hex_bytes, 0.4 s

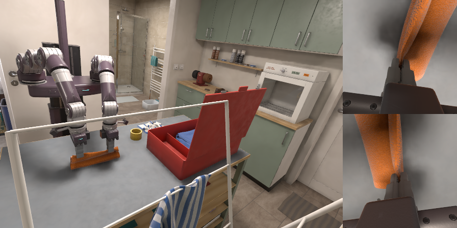R -362 543 683, 2 100 -2, 61 -3 -79, 4. L -243 547 758, 1 100 -1, -62 2 78, 6. Base. Camera 1462, 5 38 92, 99 -13 0

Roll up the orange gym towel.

7FF9069297AE8077FDFFF8047009288537FB7FEEF7800800800
